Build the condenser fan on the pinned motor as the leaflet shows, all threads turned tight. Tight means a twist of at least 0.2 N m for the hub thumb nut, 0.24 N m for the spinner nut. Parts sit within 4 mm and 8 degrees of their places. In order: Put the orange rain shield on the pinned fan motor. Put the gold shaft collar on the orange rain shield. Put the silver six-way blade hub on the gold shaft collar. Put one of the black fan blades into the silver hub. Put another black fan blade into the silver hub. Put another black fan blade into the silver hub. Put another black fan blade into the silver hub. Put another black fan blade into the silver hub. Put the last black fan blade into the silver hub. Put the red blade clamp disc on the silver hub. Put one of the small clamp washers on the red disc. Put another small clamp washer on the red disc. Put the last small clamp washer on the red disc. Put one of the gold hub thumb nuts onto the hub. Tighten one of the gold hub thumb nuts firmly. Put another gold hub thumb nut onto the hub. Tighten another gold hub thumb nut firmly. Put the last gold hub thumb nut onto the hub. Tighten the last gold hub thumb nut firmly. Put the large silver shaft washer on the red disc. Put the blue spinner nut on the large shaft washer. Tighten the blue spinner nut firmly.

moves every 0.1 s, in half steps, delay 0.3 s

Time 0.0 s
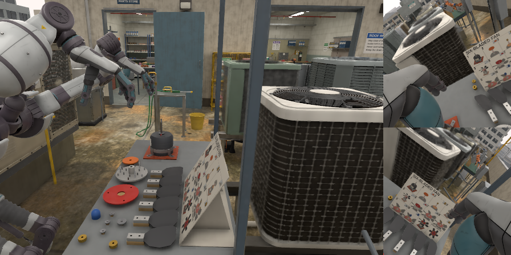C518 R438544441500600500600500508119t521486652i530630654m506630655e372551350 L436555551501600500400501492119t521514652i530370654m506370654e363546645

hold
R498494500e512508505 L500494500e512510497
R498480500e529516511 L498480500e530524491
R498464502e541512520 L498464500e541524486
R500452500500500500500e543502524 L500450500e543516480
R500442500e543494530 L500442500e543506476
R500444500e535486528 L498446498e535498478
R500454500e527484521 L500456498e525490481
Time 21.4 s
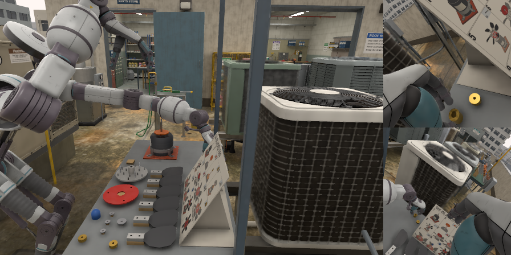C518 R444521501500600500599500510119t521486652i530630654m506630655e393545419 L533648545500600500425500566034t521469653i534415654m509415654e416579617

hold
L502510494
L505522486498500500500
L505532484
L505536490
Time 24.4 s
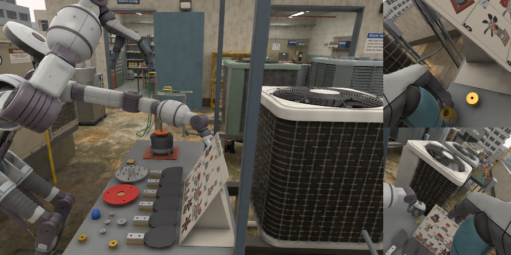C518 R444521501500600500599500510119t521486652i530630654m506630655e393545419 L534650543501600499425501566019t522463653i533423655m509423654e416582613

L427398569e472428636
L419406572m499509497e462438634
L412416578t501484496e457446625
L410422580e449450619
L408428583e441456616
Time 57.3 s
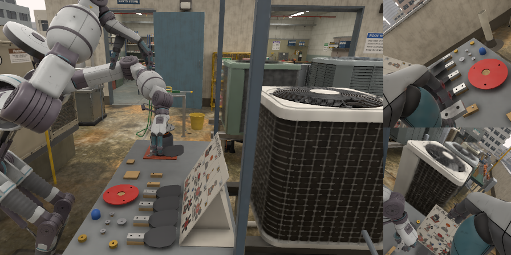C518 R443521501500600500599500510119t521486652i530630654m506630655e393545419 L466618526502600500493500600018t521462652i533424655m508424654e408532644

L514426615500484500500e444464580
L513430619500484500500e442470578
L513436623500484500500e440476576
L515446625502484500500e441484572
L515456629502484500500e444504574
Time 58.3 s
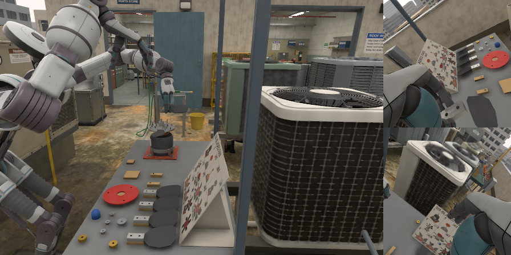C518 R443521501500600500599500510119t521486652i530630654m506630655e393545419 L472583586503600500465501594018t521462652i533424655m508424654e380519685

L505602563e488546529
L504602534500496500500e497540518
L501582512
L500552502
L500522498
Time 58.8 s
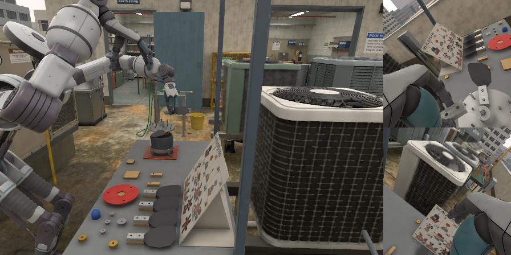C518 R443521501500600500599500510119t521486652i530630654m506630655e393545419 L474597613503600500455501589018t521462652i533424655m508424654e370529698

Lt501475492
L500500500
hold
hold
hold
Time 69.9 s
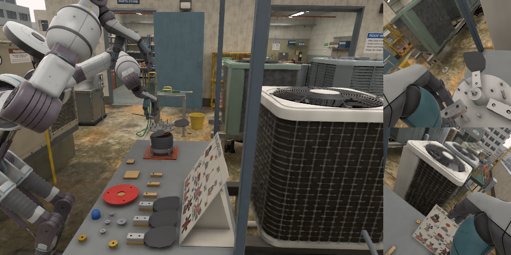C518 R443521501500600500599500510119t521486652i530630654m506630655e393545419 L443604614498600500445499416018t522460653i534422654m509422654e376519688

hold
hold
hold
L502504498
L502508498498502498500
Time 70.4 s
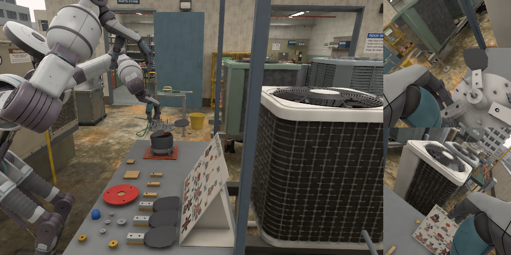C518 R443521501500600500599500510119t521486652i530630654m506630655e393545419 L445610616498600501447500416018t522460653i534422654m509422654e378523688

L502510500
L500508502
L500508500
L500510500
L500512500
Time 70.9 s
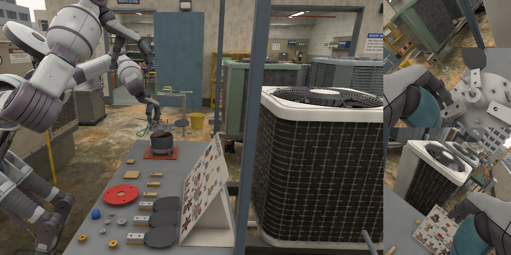C518 R443521501500600500599500510119t521486652i530630654m506630655e393545419 L445611616499600500446500416018t522460653i534422654m509422654e378524689

L500512500
Li498514496e502494494
hold
L500500500
hold
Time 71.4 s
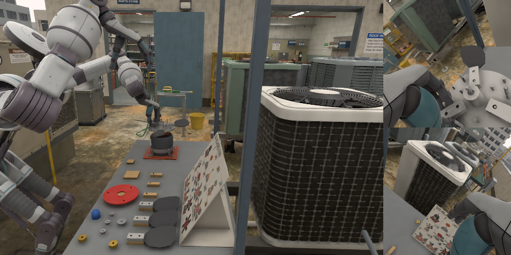C518 R443521501500600500599500510119t521486652i530630654m506630655e393545419 L445614616499600500446500416018t522460653i534422654m509422654e379525689

hold
hold
hold
Ri501500500
Ri502500500m502500500
Ri503500500m503500500
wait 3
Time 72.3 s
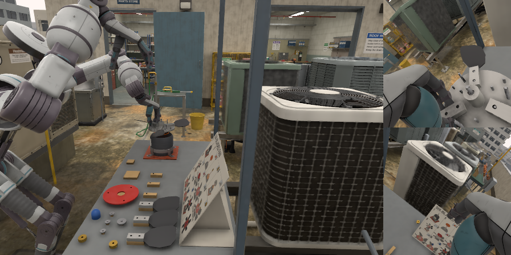C518 R443521501500600500599500510119t521486652i531629654m506630655e393545419 L445614616499600500446500416018t521460653i534422654m509422654e378524688

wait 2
R503508492t500503501i501494501m500497500 Lt502486496i499507498m500507498
R503518482t500506501i501490501m500493500e478504478 Lt501500500i500501500m500501500
R506536466500496500500t500509501i500489500m500490500e461516461 Lt500501500i500499500m500499500
R509554453500492500500t500510501i500490500m500489500
R514574441500486500500t500510500i500490500m500489500 L500502498t500500499i500499500m500499500
R517586433500480500500t500511500i500490500m500490500 L500500498i500499500m500499500
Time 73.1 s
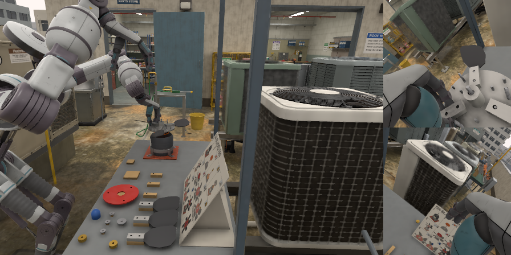C518 R444523500500600500599500510115t521489653i534623655m509627654e391546417 L445614616499600500446500416019t522462653i534422655m509421655e378524688

R515588431502474500500t500510500i500489500m500490500 L500486498t500502500i500497500m500498500
R513590433502468500500t500510500i500490500m500489500 L500468500m500498499
R513590433500462500500t500510500i500489500m500489500 L497440510500506500500
R513590433500460500500t500510500i500489500m501489500 L494420524500516500500t500501500i499500500
R513590435500460500500t500509500i500489500m501489500 L488412549500538500500t500501500i500501500e411482568
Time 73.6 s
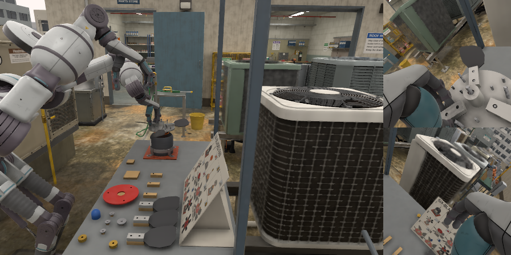C518 R447541486500600499597500525081t522506653i534606655m509610654e375558403 L445613616499600500446500416024t522464653i534419655m509419655e378524688

R513590437500462498500t500509500i500489500m500489500e418508466 L483418571500560500500m500500501e373500597
R512588439500462500500t500509500i500495500m500489500 L478430589498574500500e350532611
R512580441500464500500t500510500i500496500m500495500 L475442594498576500500e341556611
R514582445500464500500t500501500m500499500 L477454597498574500500
R514582445500466500500t500507499i500494499m500495499 L477464593498572500500e364592576
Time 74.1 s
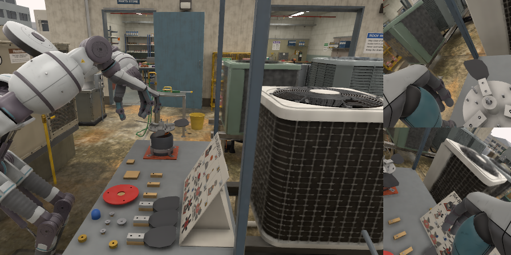C518 R450562470500600499585500553052t522519654i534590655m509594655e354565392 L444597622499600501431500427027t521465653i534418655m509418654e361520701

R514580445500468500500t500502500i500499500m500498500 L479468591498570500500e379600561
R512576447500468500500t500503500i500499500m500499500 L479474591498568500500e396592545
R510576449500468500500t501510498i499497499m500496499 L479476593498564500500e411578532
R512582445498466500500t500501500i500501500m499500500 L477482595498558500500
R514590439498462502500m500501500 L477486593498548500500
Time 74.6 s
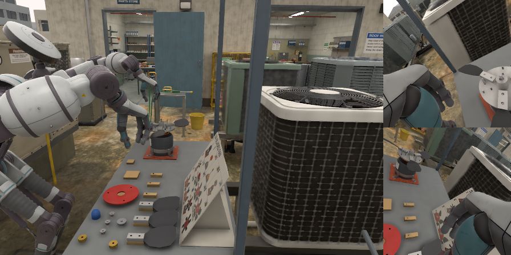C518 R454583456501600500564500577033t522529653i534582654m509584654e344566388 L438584645500600501401500484027t521465653i534419655m509418655e326539723

R514596439498460502500t499496501 L483494573500530500500
R514596439498460500500 L490504549500514500500
R515596439498462500500 L496506524
R512596439498464502500
R512598441498470502500 L500500500
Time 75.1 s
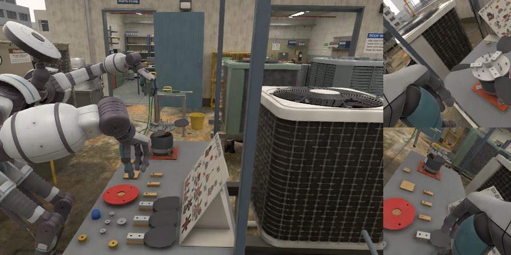C518 R457606440500600500534500594031t522532653i534583654m509584654e346570389 L431578670501600500406501534027t521465653i534419655m509418655e307553727

R512598443498476500500e531530516 L500500500
R511590453498484500500e525524514
R509578463498492500500
R504560478
R501538492
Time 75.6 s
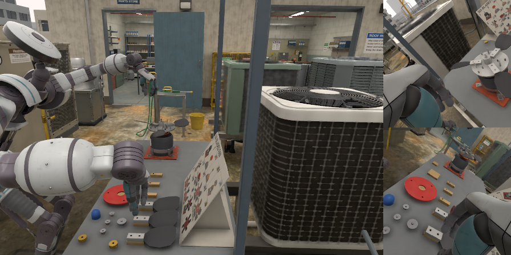C518 R461631425500600501506499600032t521532653i534584654m509584654e354579393 L431579673501600500407501536027t521465653i534419655m509418655e306553728

R500518500
R500506502498500500500
R500500500
hold
hold
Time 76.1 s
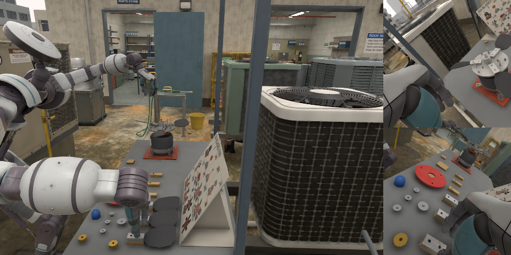C518 R462644420501600500502500600032t521532653i534584654m509584654e356583395 L431579673501600500407501536027t521465653i534419655m509418655e306554728

hold
R500518500
R500536500500498500500
R500546500
R502540500
R500524500
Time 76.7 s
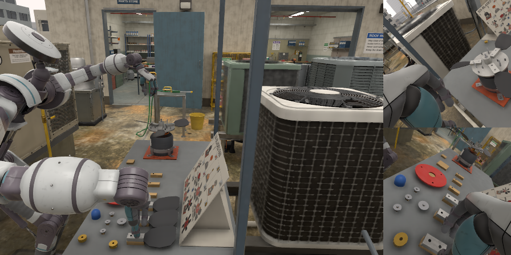C518 R462645419501600500502500600032t521532653i534584654m509584654e356583395 L431579673501600500407501536027t521465653i534419655m509418655e306553728

hold
R500500500500500500500
Rt500503500i500499500m500499500
Rt500506500i500496500m500496500
Rt500506500
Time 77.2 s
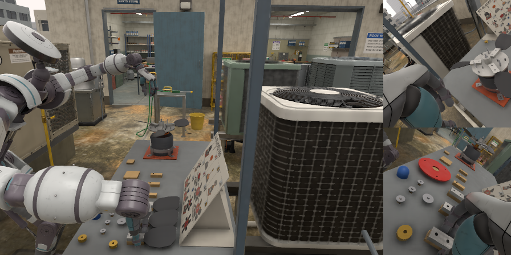C518 R462653419500600500501500600032t521532653i534584654m509584654e357586396 L431579673501600500407501536027t521465653i534419655m509418655e306554728

Rt500505500i500496500m500496500
Rt500505500i500496500m500496500
Rt500499500i500501500m500495500
Rt500506498i500498499m500498499
R500500500t501517495i499493498m499495497
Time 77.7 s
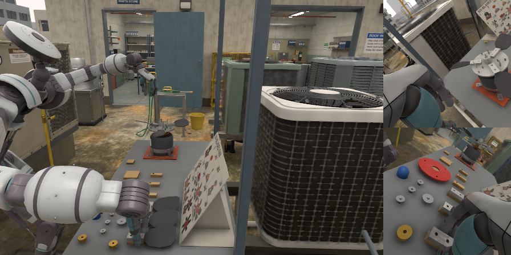C518 R462653420500600500501500600022t522537654i534580655m509581654e357586396 L431579673501600500407501536027t521465653i534419655m509418655e306554728

Rt502527490i498488496m499491495
Rt503527490i498487496m499488495
hold
Ri498486496m499487495
hold
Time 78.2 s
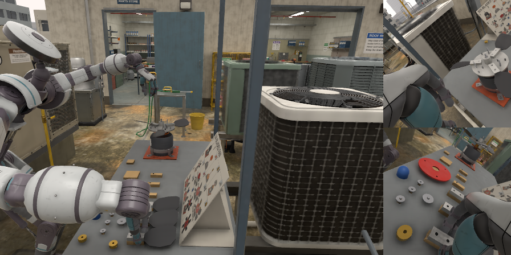C518 R462653420500600500501500600018t521540653i534579654m509579654e357586396 L431579673501600500407501536027t521465653i534419655m509418655e306554728

hold
R500484500
R500466506
R500446528
R500440558500498500500e502480496
R501432590500494500500e510484501
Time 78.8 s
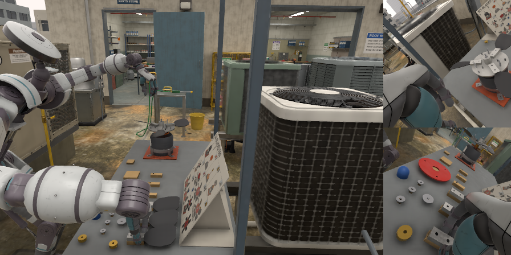C518 R462652420500600500501500600018t521540653i533579654m509579654e357586396 L431579673501600500407501536027t521465653i534419655m509418655e306554728

R502430612502488500500e522494508
R501432626502482500500e533502514
R501436628502478500500e545504521
R500438630502472502500e556506530
R500440630502470502500
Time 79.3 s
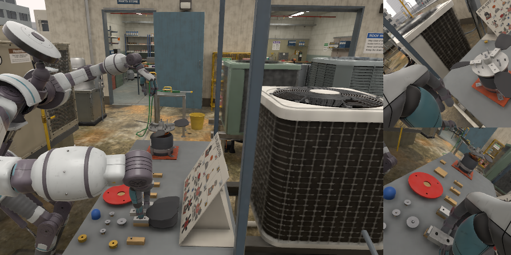C518 R462637436500600500497500600018t521540653i533579654m509579654e358583396 L430579673501600500407501536027t521465653i534419655m509418655e306553728

R502442633502466500500
R502444633502466500500
R500446632502466500500
R500448634500466500500e587502569
R500448636500466500500e587498575
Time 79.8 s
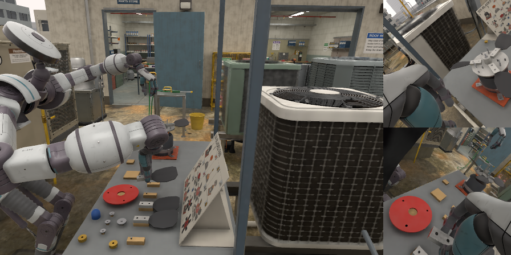C518 R461622469500600500473500596018t521540653i533579654m509579654e373585404 L431579673501600500407501536027t521465653i534419655m509418655e306554728

R500448636502466500500e588496583
R500452636502466500500e586496590
R500454634502464500500e585490598
R500456636502464500500e582484606
R500458638500466500500e577462604
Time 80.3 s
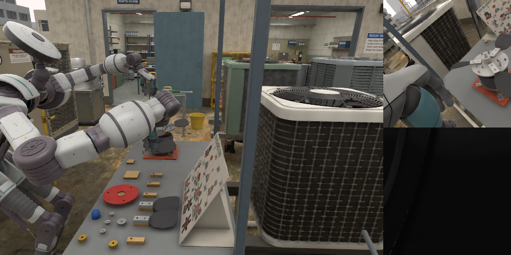C518 R461608503500600501445500584018t521540653i533579654m509579654e394586422 L431579673501600500407501536027t521465653i534419655m509418655e306554728

R500458640500466500500e571442603
R500460638500466498500e564432607
R498464638502466498500e560436617
R498466638502466498500e553434624
R500472640502466498500e543436627
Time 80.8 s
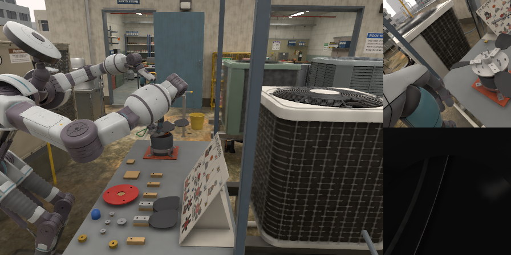C518 R461597538500600501422499563018t521540653i533579654m509579654e415578449 L431579673501600500407501536027t521465653i534419655m509418655e306554728

R500474642502466498500e534432635
R500480642502466498500e526440644
R497486644500468498500e515424651
R500498642500470498500e503430655
R500508642500472498500e492460662
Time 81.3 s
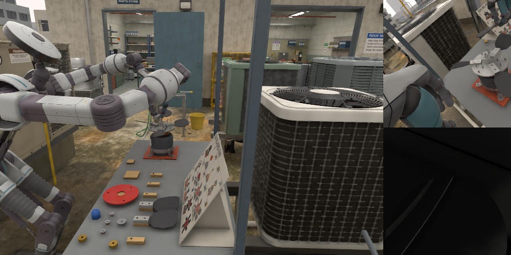C518 R461590570500600502408499539018t521540653i533579654m509579654e427562481 L431579673501600500407501536027t521465653i534419655m509418655e306554728

R500530636502478498500e486494659
R499556626500484498500e477504647
R501578592500490496500e480512607
R500594558500494496500e487534565
R502582522t503525491e498538526
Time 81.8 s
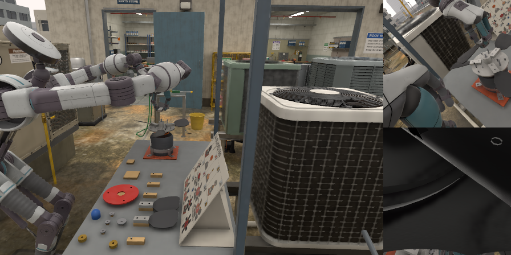C518 R460589607499600502401499513018t521540653i533579654m509579654e427550522 L430579673501600500407501536027t521465653i534419655m509418655e306554728

R502560504502500498500e504528504
R502526498e504514494
Re502508494
R498500500
hold
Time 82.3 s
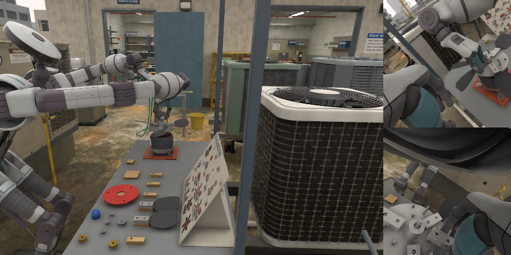C518 R460608624500600502400500506018t521540653i533579654m509579654e423556538 L431579673501600500407501536027t521465653i534419655m509418655e306554728

R500502498500498500500
R502504498498496500500
R502506498496494500500
R500508500
R500508500498496500500
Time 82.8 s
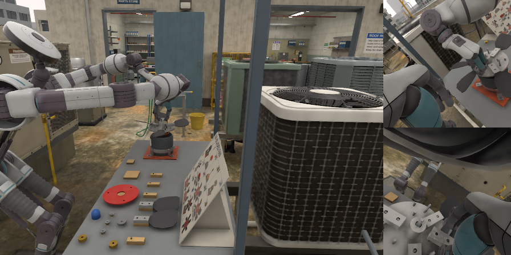C518 R460610624500600502400500506018t521540653i533579654m509579654e424557537 L430579673501600500407501536027t521465653i534419655m509418655e306554728

R500510500
R500510500
R500512500
R500512500
R500508500
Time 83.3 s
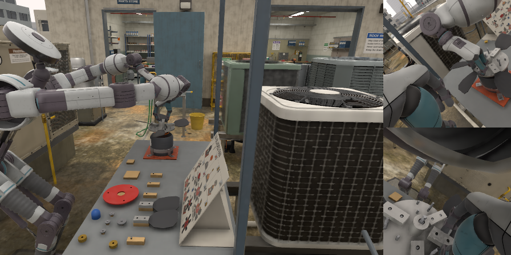C518 R461612624500600500400500502018t521540653i533579654m509579654e423558540 L431579673501600500407501536027t521465653i534419655m509418655e306554728

hold
hold
hold
R500502500t502521493i499488496m500489496
Rt501509498i500495499m500495499
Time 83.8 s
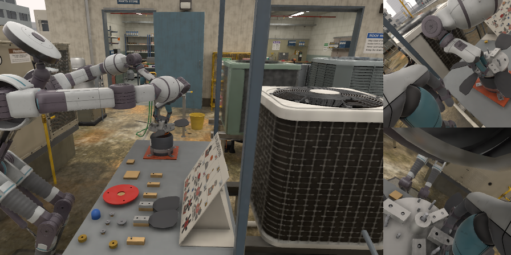C518 R461614624500600500400500502018t521540653i533579654m509579654e423559540 L431579673501600500407501536027t521465653i534419655m509418655e306554728

Rt500499500i500501500m499500500
Rm499500500
Rm500501500
Rt500500499i500501500m500501499
Rt500499499i500502500m500502499
Rt500499500i500503500
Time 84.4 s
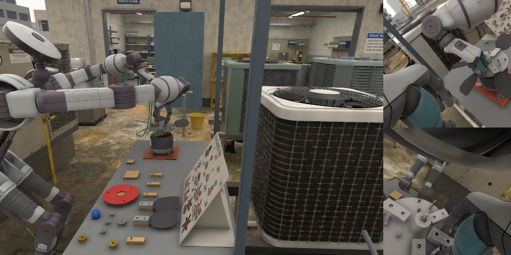C518 R460614624500600500400500502021t521538653i533580654m508580655e423560540 L430579673501600500407501536027t521465653i534419655m509418655e306554728

R500500500
R500488500m500499500
R500470500t500499500i500503500m500501500e498480496
R500440494500502500500t500498500e500460494
R499414484500504500500t501496500i500501500e503450482
